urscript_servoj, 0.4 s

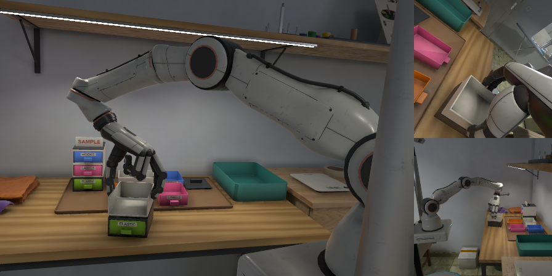R joints -33 60 49 -66 134 92, 612 278 108, -12 5 -99, -36 -93 0, 98, tips 21 7 177, 34 127 178, 9 126 178, -14 55 84, -31 59 72. Torso joints 507. Base. Camera -260 461 421, 90 -41 -17, -40 -91 7
servoj([-0.5762, 1.0399, 0.8478, -1.1489, 2.3377, 1.6102])
rq_move(72)
set_thumb([0.021, 0.007, 0.177])
set_index([0.034, 0.127, 0.178])
set_middle([0.009, 0.126, 0.178])
set_ring([-0.014, 0.055, 0.084])
set_little([-0.031, 0.059, 0.072])
set_torso([0.507])
set_base([0.000, 0.000, 0.0000])

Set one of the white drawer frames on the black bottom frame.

servoj([-0.5759, 1.0447, 0.8558, -1.1318, 2.3131, 1.6298])
rq_move(99)
set_thumb([0.023, 0.038, 0.175])
set_index([0.033, 0.113, 0.178])
set_middle([0.008, 0.109, 0.176])
set_ring([-0.014, 0.055, 0.085])
